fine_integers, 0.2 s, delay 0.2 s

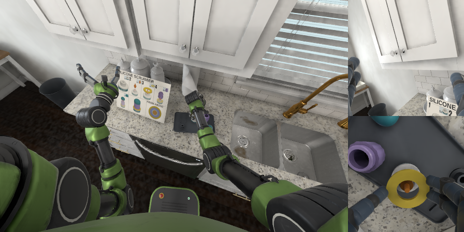R 646 -108 991, -1 1 -100, -70 71 2, 53, tips 0 -34 145, 12 36 146, -12 37 146. L 561 366 1416, 86 47 21, 51 -79 -34, 126, tips 0 75 145, 12 -74 147, -12 -74 147. Base. Head 5 57. Camera 103 7 1796, 54 5 -84, 9 -100 0
64633,-10756,99076,11829,-28996,-205,5321,0,-3395,14495,1151,3618,14634,-1151,3654,14648,56085,36615,141609,-16422,-1177,-18637,12610,0,7516,14544,1152,-7403,14656,-1152,-7404,14656,0,0,0,852,9962

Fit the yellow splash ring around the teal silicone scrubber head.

64809,-10774,96111,11832,-28997,-231,3865,0,-1816,14110,1151,2293,14430,-1152,1995,14347,56145,36616,141584,-16426,-1182,-18638,12610,0,7519,14542,1151,-7410,14652,-1152,-7410,14652,-2,-7,4,852,9962
